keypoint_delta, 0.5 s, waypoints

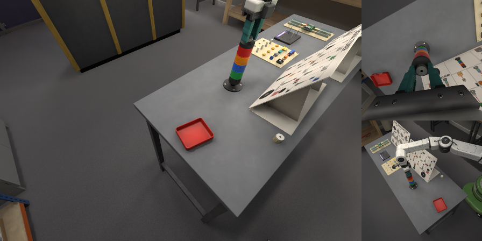R 260 304 612, 0 100 0, 88 0 47, 33. Base. Head -36 54. Camera 546, 0 81 59, 100 0 0

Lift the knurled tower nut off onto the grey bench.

R499501501509500558495499439 B500500500 E500500
